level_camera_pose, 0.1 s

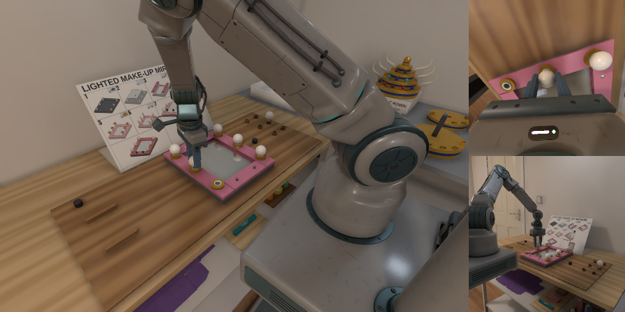R -123 457 604, -1 100 0, -53 0 85, 34. Base. Camera 534, 0 59 81, 100 0 0
R469614401499600500447500585034 B500500500

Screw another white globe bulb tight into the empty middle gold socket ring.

R469615401499600500494500600031
